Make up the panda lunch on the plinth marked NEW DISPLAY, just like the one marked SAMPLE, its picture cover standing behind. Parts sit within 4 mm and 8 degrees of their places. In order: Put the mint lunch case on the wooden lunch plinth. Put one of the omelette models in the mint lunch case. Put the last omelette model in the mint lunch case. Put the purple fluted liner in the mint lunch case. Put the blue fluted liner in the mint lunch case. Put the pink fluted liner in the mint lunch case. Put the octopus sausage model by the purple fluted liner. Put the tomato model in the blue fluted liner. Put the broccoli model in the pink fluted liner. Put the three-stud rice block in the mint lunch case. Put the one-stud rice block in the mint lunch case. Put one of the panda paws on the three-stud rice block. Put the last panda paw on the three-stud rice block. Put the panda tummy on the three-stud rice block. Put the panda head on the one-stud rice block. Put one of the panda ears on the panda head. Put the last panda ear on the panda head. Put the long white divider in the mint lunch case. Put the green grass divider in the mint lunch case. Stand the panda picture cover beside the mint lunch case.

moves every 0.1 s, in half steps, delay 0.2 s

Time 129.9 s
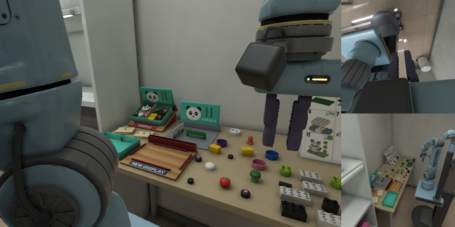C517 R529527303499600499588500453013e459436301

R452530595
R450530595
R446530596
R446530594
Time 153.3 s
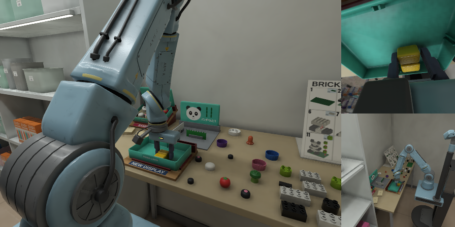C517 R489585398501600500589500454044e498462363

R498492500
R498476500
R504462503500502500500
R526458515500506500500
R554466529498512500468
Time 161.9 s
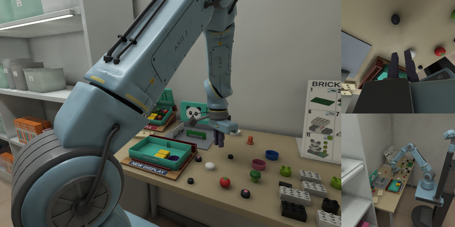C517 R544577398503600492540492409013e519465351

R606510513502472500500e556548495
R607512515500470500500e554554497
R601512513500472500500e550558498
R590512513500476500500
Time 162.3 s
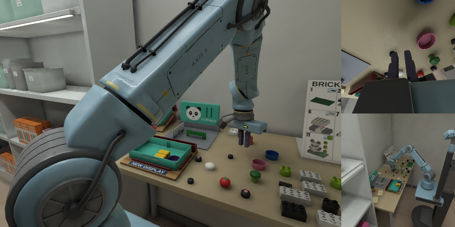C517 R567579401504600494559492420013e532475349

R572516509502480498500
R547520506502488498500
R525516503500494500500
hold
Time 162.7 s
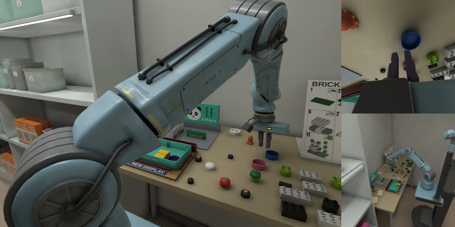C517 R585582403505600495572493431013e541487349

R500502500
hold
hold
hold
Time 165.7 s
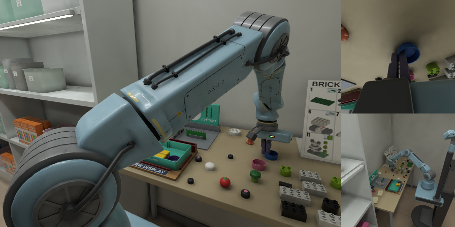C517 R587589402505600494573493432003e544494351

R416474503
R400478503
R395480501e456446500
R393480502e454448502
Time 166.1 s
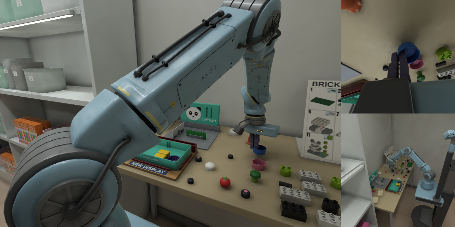C517 R573583403505600495573492432003e539484350

R394480504e450452506
R392480504e446454507
R393482502e446460507
R393480502e444462507
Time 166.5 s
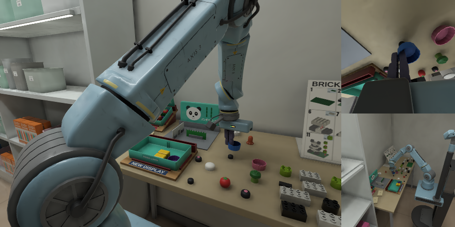C517 R550579404505600495573492432003e528473351

R394480504e443464509
R394482504e445468509
R396484503500500500500e447472509
R404492502e451480510
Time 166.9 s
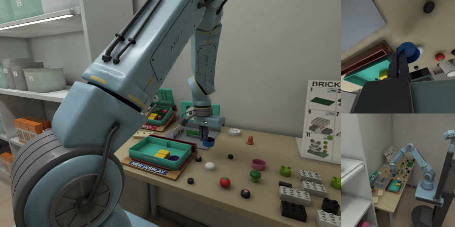C517 R527575404506600495573492432003e516464353

R416502503e460488515
R446516503
R472524502
R490520499
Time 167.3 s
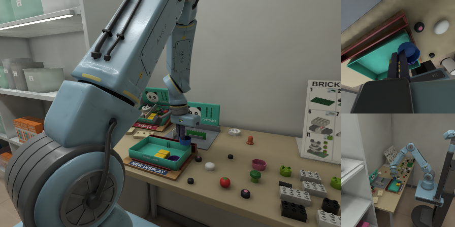C517 R507574405506600495573492432003e505460356

hold
hold
hold
hold
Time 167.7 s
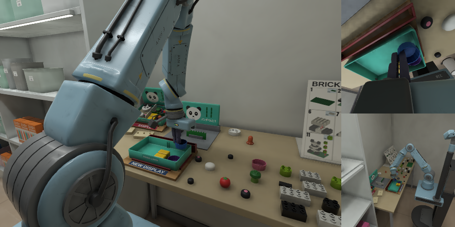C517 R505577405505600495573492432003e504461358

hold
R502508502498500498500
R502516502496500499500
R500526502
R502534500
R502534500
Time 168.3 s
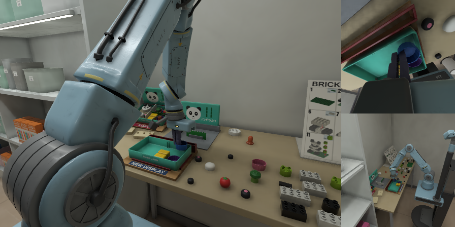C517 R505579405506600493573491432003e504462360

R500530500
R500516500
hold
hold
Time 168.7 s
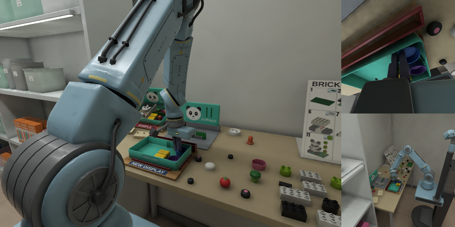C517 R505586405506600493573491432003e505466364

R500482500
R500464500
R500456498
R500458500
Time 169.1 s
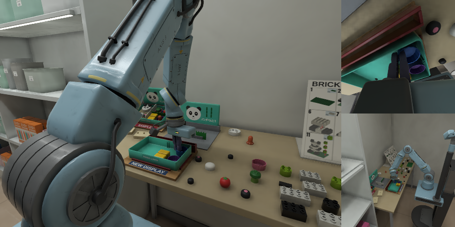C517 R505583405506600493573491432003e504466364

R498474500
hold
hold
hold
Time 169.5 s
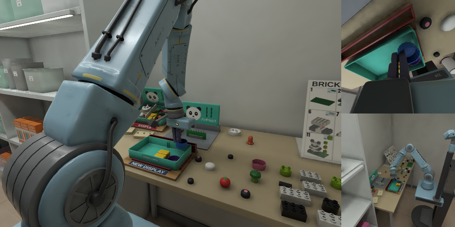C517 R505576405506600493573491432003e503461359

R502508500500498498500
R502518500502498498500
R500528500
R500534500
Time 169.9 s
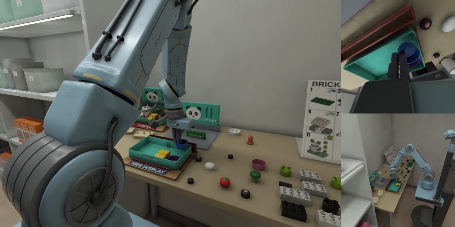C517 R506578405507600493573490433003e503461360

R500534500
R500530500
R500518500
hold
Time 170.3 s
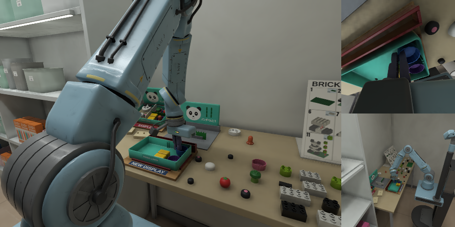C517 R506585405507600493573490432003e503465364

hold
R498502500
R498500498500500500510
R498500498500500500507
hold
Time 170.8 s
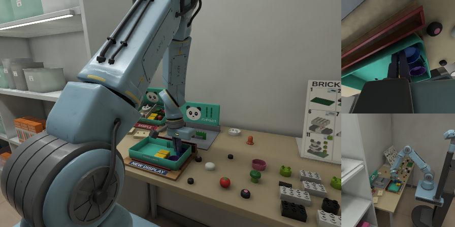C517 R505586405507600493573490433003e503466365

hold
hold
R498498502
R498492502e505498493
R498476500
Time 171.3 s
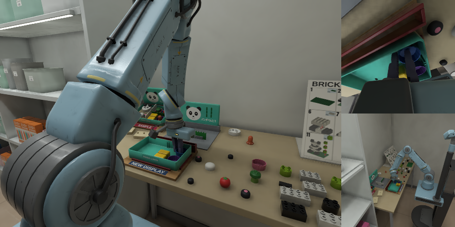C517 R505586405507600493573490433013e503466365

R504462499
R527458492
R555466487
R580482480
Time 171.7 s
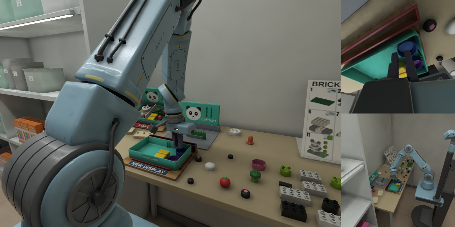C517 R506580405507600494573490433013e503463362

R594496476
R601506473500502502500
R603510473
R605510472502500500500e560520468
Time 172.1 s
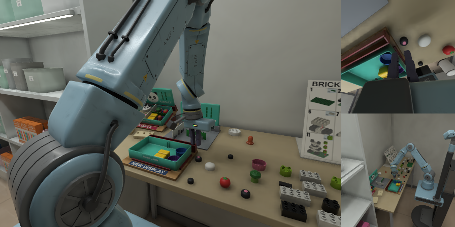C517 R523577400507600493573491432013e510462354

R602508475
R605508472
R602510475500500502500
R594512476
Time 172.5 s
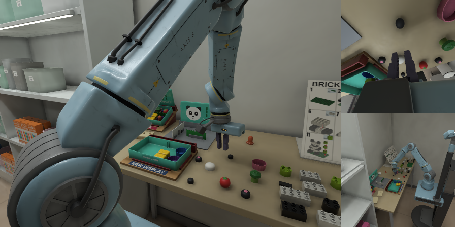C517 R546579394506600494573492432013e523466348

R584514477
R558518484
R535520491
R516514496
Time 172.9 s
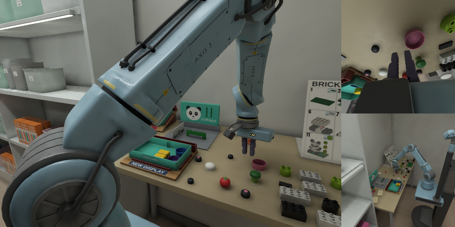C517 R565582389505600494573492432013e533472343

R504504499
hold
hold
R500512500
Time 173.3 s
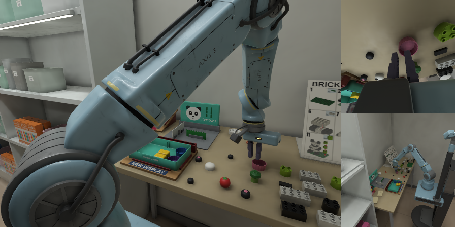C517 R568584388505600494573492432013e536475342

R500526498
R502528498
R502518498
R502510498
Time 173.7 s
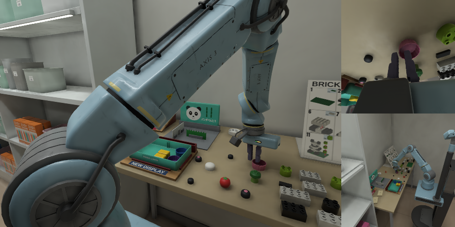C517 R568587388505600494573492432013e537477343

hold
R500502500
R500500500500500500487
hold
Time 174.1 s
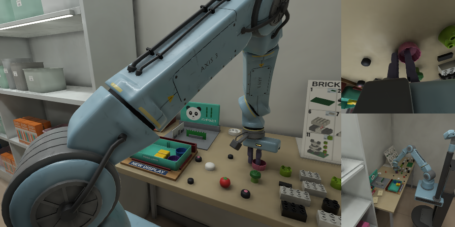C517 R569589388505600494573492432013e538478344

hold
hold
R498500500
R492488503
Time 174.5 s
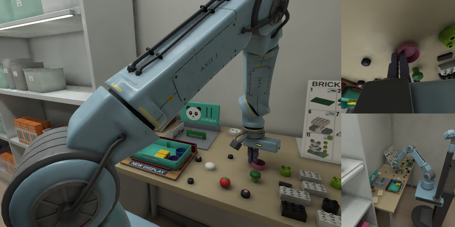C517 R569589388505600494573492432003e538478344

R481476507
R453472514e476472499
R426474522
R411478526
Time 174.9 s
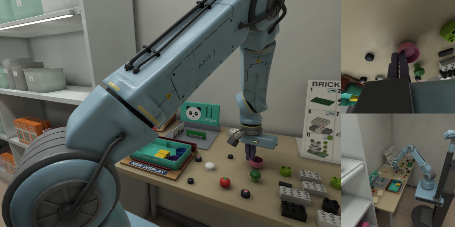C517 R565586389505600494573492432003e536476344

R403478529
R401480531
R405480530
R403480531
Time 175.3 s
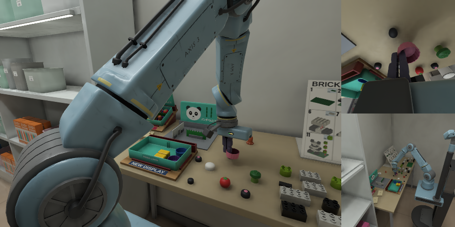C517 R546581395506600494573492432003e526469347

R401480529e450478519
R401480529e452480518
R401480529e450482519
R403480531e448484521
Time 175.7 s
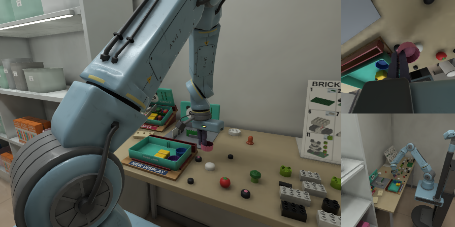C517 R525577401506600494573492432003e515463353

R405484528e450490521
R415494525e458496521
R424504522e465502525
R450516517
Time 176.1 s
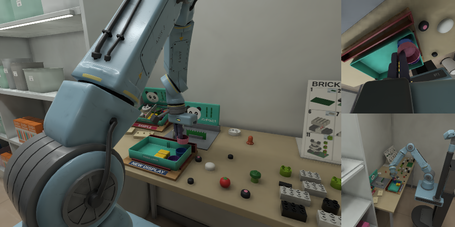C517 R505573407506600494573492432003e504460357

R479524507
R494518503
hold
hold
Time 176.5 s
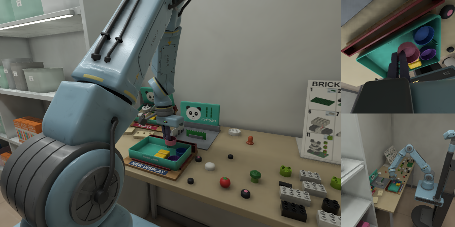C517 R496577410506600494573492432003e499462362

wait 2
R502506500
R502516502500500502500
R502526502
R502532502
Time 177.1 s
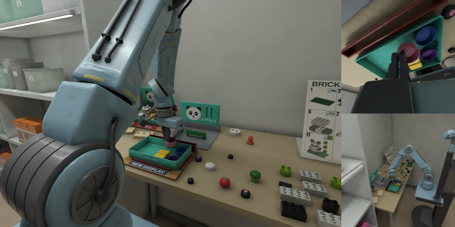C517 R496578410505600494573492432003e499462363

R500534500
R500530500
R500518498
hold
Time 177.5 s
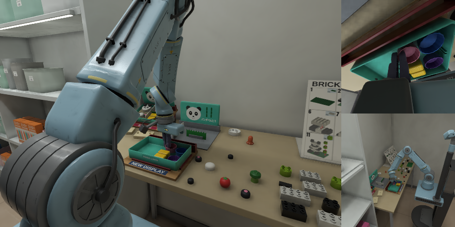C517 R496584410505600494573493432003e500466367

hold
R500484500
R500466500
R500454500
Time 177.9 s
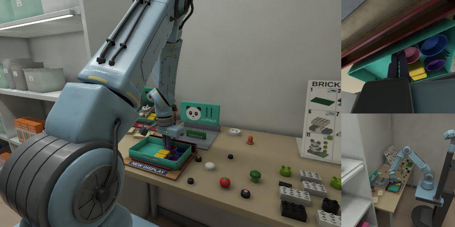C517 R496586410505600494573492432003e500467368

R500458500
R500474500
hold
hold
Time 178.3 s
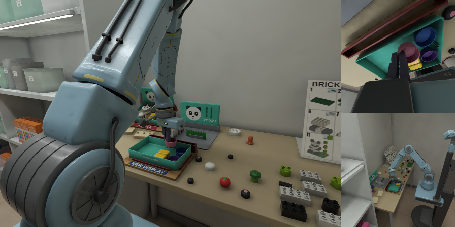C517 R496577410505600495573493432003e499463363

hold
R500508500500502498500
R500518502499502496500
R500528502
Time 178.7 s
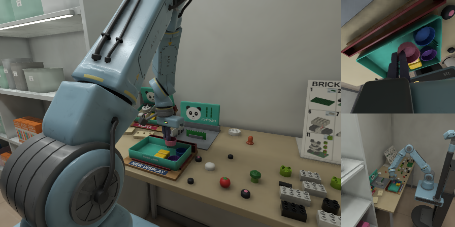C517 R496577410505600495573493432003e499462363

R500536500
R500536500
R500532500e509520519
R502518500
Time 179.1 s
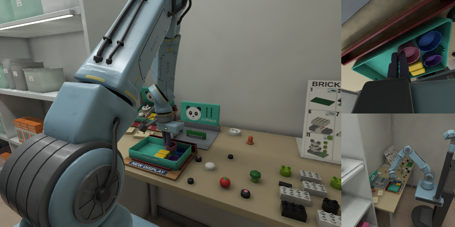C517 R496583410506600494572491432003e498465367

hold
hold
hold
R500502500500500500510
R500500500500500500507
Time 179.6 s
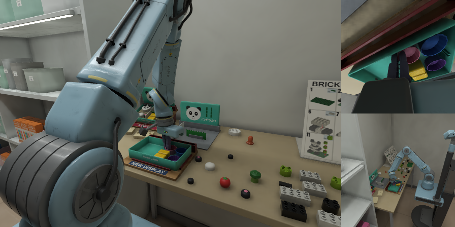C517 R496586411507600494572491432003e499467369

hold
hold
hold
hold
R498496500
